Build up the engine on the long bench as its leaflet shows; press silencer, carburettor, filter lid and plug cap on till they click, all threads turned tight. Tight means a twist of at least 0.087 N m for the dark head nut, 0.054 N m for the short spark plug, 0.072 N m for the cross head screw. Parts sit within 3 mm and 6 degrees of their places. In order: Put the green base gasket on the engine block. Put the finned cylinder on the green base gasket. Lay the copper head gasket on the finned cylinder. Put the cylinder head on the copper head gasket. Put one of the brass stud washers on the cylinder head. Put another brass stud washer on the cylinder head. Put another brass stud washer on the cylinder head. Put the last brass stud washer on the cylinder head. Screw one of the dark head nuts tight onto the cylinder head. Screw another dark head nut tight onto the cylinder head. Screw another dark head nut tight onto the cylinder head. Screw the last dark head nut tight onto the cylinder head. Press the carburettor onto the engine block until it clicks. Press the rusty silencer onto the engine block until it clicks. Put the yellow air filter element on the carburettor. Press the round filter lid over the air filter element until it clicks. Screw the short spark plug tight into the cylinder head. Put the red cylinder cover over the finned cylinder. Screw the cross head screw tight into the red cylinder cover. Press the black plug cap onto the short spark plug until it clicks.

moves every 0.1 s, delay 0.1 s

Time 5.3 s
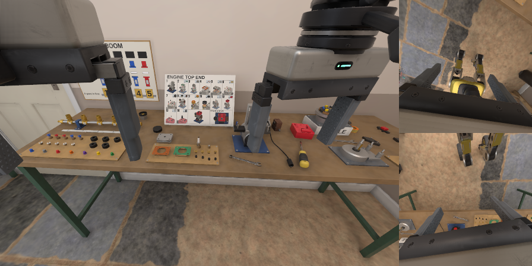C534 R535537297500600499401500484110e604495279 L468528280500600500599500516110e402484254

hold
R500497500 L500497500
R500490500e500491500 L500490500e500491500
R500482500e500482500 L500482500e500482500
R500477500e500477500 L500477500e500477500
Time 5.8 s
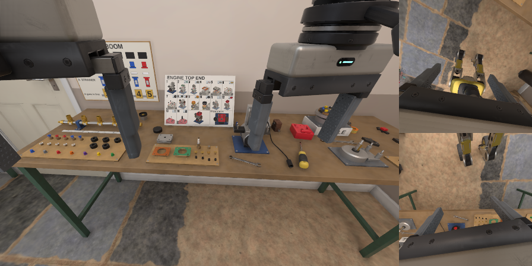C534 R535536297500600499401500484110e604496278 L468527280500600500599500516110e402485254

R500475500e499477500 L500475500e501477500
R500476500e499478500 L500476500e501478500
R500480500e500479500 L500480500e500480500
R500487500e501482500 L500487500e499481501
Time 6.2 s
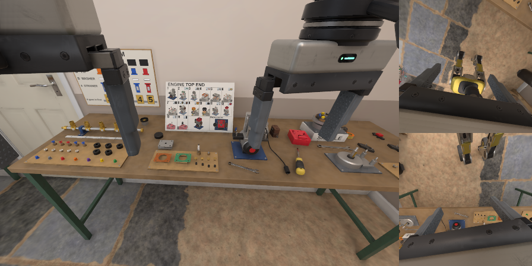C534 R535535297500600500401500484110e604495279 L468527280500600500599500516110e402484254

R500495500 L500495500
hold
R500500500
hold
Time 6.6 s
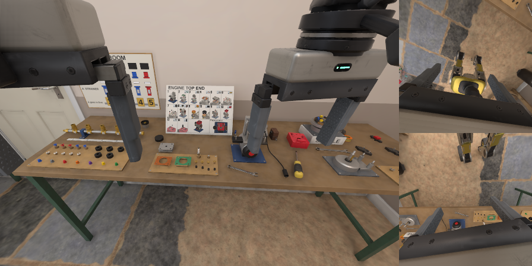C534 R536537297500600499401500484110e604495279 L468528280500600500599500516110e402484254

hold
B502500501
B512500504
B527500509
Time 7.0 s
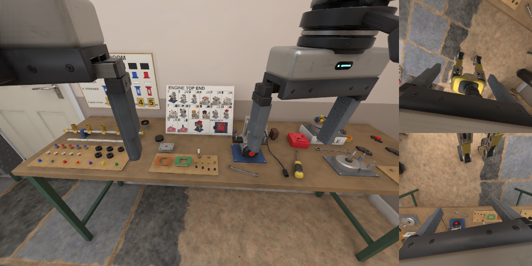C534 R535537297500600500401500484110e604495278 L468528280500600500599500516110e402484254

B542500513
B551501516
B552501517
B547501515
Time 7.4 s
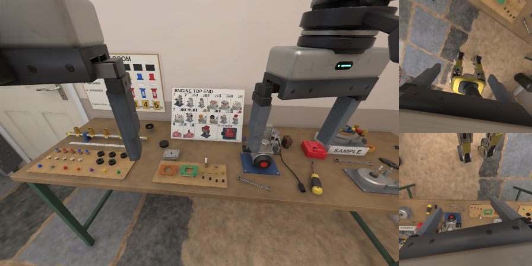C534 R535537297500600500401500484110e605495275 L468528280500600500599500516110e402484251

B536500512
B520500507
B508500501
B511500495
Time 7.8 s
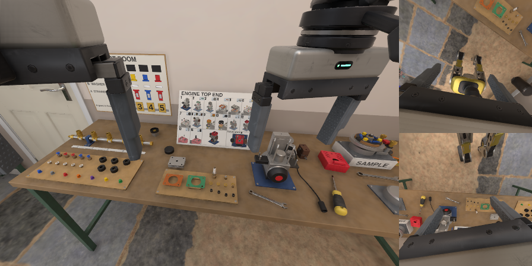C534 R535537297500600499401500484110e604495277 L468528280500600500599500516110e402483253

B525500491
B541500487
B552499484
B559499482
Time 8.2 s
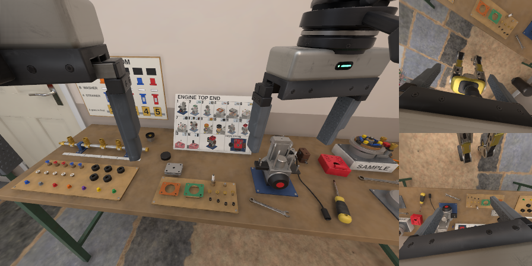C534 R535537297500600500401500484110e604495276 L468528280500600500599500516110e402484250

B561499482
B559499482
B553499483
B544500486
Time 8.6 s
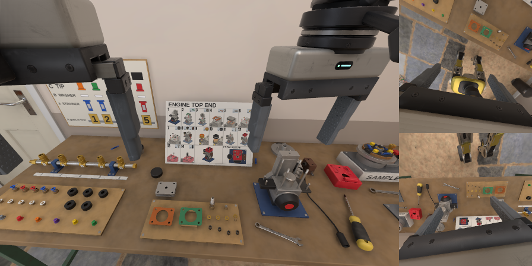C534 R535537297500600499401500484110e604495276 L468528280500600500599500516110e402483250

B532500490
B518500495
hold
hold
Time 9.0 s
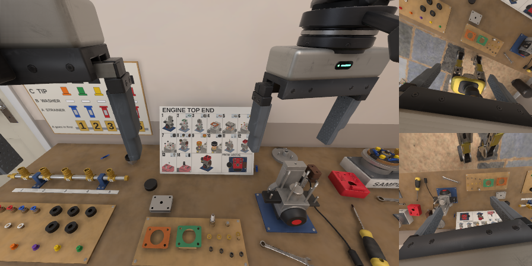C534 R535537297500600499401500484110e604495278 L468528280500600500599500516110e402483253

hold
hold
hold
hold
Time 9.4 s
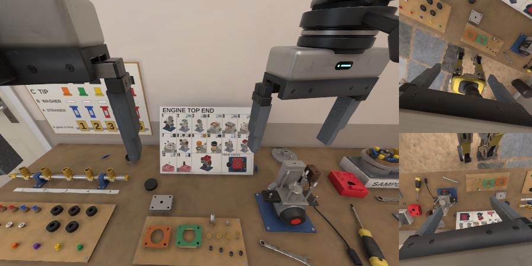C534 R535537297500600499401500484110e604495278 L468528280500600500599500516110e402484254

hold
L492501503
R499501500 L482503507500499500500
R494507501 L468508512502496501500
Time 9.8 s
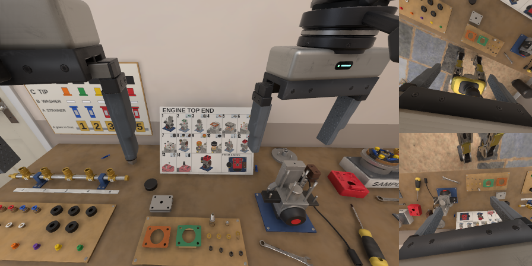C534 R535537297500600500401500484110e604495279 L466528281500600500599500516110e401484254

R489516502 L457514517503491502500e474519486
R481530503500501500500 L450520521505486502500e472522483
R474542504500502500500 L449524522507483503500e473524482
R470550505500502500500 L449526522508481503500e475526482
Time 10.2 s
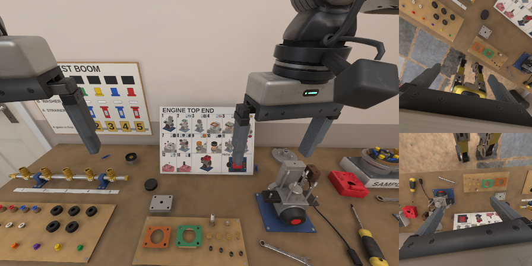C534 R529546298500600499401500485110e601495282 L447535288497600506595501531110e390493248

R470553505500503500500 L449527522508479503500e478526482
R471553505500504501500 L450528521509478502500e480527481
R471553504500504501475 L450529521510479502500e482528481
R472554504501504500500 L450528521510481501500
